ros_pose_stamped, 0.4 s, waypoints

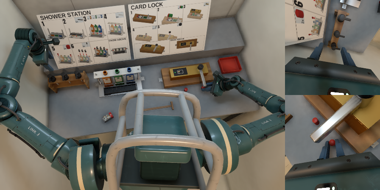R 403 -386 25, 29 50 -82, 87 -49 0, 19. L 553 415 254, 1 -1 -100, -100 -1 -1, 58. Base. Camera 19 39 1089, 34 -5 -94, -14 -99 0
right_pose: {position: {x: 0.4029, y: -0.3856, z: 0.0252}, orientation: {x: -0.823, y: -0.480, z: -0.262, w: 0.152}}
right_gripper: {position: 0.0190}
left_pose: {position: {x: 0.5526, y: 0.4152, z: 0.2535}, orientation: {x: -0.710, y: 0.704, z: -0.007, w: 0.000}}
left_gripper: {position: 0.0580}
base: {forward: 0.0000, left: 0.0000, turn_left: 0.000}

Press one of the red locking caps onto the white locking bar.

right_pose: {position: {x: 0.3965, y: -0.3999, z: 0.1373}, orientation: {x: -0.869, y: -0.410, z: -0.249, w: 0.123}}
right_gripper: {position: 0.0086}
left_pose: {position: {x: 0.5521, y: 0.4155, z: 0.2538}, orientation: {x: -0.710, y: 0.704, z: -0.007, w: 0.001}}
